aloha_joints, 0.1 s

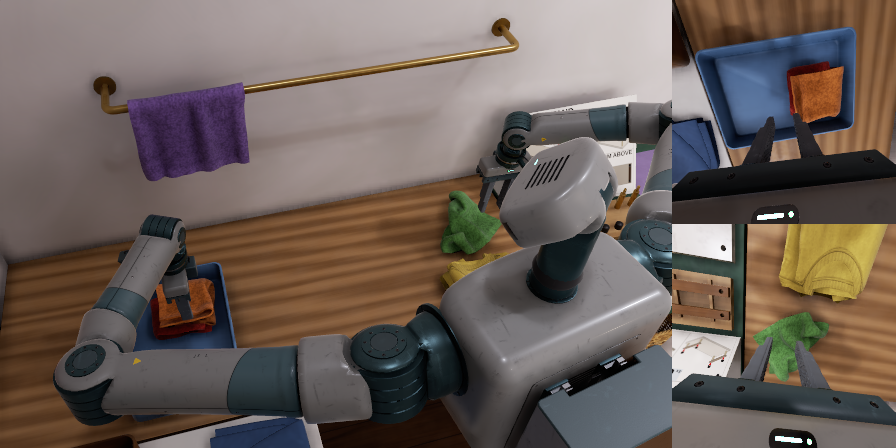R joints 88 59 -108 106 -99 68 -121, 579 -366 937, 7 3 -100, 17 98 4, 42. L joints 73 66 -83 101 80 -79 -66, 581 454 964, 7 -1 -100, 98 -18 7, 35. Torso joints 808. Base. Camera -296 489 2099, 62 -29 -73, -42 -91 0
[1.275, 1.155, -1.443, 1.755, 1.394, -1.385, -1.145, 0.27, 1.543, 1.022, -1.884, 1.844, -1.722, 1.182, -2.112, 0.33, 0.808, 0.000, 0.000, 0.000]

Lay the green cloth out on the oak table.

[1.275, 1.155, -1.443, 1.755, 1.393, -1.385, -1.145, 0.27, 1.487, 1.044, -1.882, 1.720, -1.702, 1.108, -2.256, 0.33, 0.808, 0.000, 0.000, 0.000]
